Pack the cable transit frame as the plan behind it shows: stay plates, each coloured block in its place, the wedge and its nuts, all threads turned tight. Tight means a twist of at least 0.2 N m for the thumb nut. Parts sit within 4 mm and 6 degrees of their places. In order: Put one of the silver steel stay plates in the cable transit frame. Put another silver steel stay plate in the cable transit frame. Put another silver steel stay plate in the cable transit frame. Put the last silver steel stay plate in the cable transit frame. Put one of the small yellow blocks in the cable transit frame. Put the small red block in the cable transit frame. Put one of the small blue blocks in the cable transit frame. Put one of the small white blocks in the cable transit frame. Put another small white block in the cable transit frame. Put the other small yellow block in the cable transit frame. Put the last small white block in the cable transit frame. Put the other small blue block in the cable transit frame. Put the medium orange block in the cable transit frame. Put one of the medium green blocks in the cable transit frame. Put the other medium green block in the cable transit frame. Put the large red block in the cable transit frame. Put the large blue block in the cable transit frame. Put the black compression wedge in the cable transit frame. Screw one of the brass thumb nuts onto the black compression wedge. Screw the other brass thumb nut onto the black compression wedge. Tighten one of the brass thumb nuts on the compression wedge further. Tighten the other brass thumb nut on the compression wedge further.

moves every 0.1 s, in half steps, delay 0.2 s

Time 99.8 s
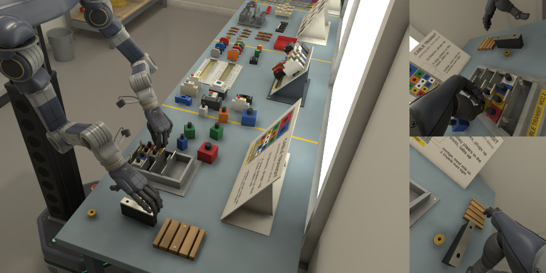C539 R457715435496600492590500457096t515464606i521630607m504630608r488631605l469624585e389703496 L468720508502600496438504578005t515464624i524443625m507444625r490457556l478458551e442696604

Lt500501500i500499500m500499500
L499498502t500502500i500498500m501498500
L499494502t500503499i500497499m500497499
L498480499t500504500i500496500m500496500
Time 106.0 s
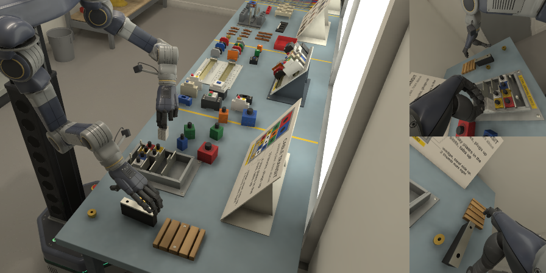C539 R457715435496600492590500457096t515464606i521630607m504630608r488631605l469624585e389703496 L470697505499600501498499600006t515465624i523445625m506443625r490457555l478458551e467675603

L464512440498498499500
L478522466
L490516488
hold
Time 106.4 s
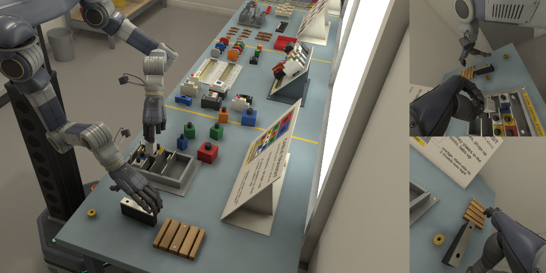C539 R457715435496600492590500457096t515464606i521630607m504630608r488631605l469624585e389703496 L463700492500600500497500600006t515465624i523445625m506443625r490457555l478458551e468675591

hold
hold
hold
hold
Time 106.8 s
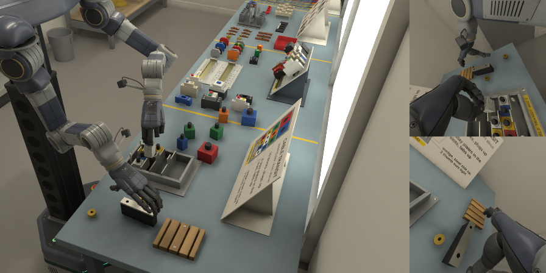C539 R457715435496600492590500457096t515464606i521630607m504630608r488631605l469624585e389703496 L462701491500600500497500600006t515465624i523445625m506443625r490457555l478458551e468675591

hold
L499498504
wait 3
L498502506499502497500
L497506509499504497500
L497514508
